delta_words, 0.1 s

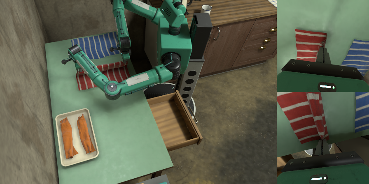R -76 1244 1217, -3 99 13, -27 -13 95, 3. L -391 1244 1124, -3 99 13, -28 -13 95, 2. Base. Camera 2139, 2 80 60, 100 -2 0

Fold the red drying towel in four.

R right 3 down 12 near 15 tipaway 3 tipleft 1 open 3 L right 3 down 12 near 16 tipaway 3 tipleft 1 close 2 B500500500
